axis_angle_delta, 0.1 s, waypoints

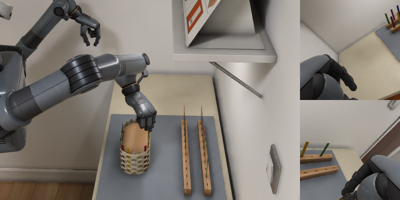R 542 -77 196, 6 -3 -100, 44 -90 5, 0, tips 16 40 123, 24 50 125, 6 45 63, -14 42 57. L 384 469 281, 0 0 -100, -100 0 0, 5, tips 17 -32 124, 25 -61 125, 6 -44 75, -13 -40 67. Base. Camera 332 -1339 1134, 14 83 -54, 99 -17 0

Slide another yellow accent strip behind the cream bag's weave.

right position: 0.0 0.0 -3.5; thumb: 0.3 0.7 -0.2; index: 0.0 -0.8 -0.3; middle: 0.0 0.0 0.0; ring: 0.0 0.0 0.0
left position: 0.0 0.0 0.0; gripper: 0.4; thumb: 0.0 0.0 0.0; index: 0.0 0.0 0.0; middle: 0.0 0.0 0.0; ring: 0.0 0.0 0.0
base: 0.0 0.0 0.0
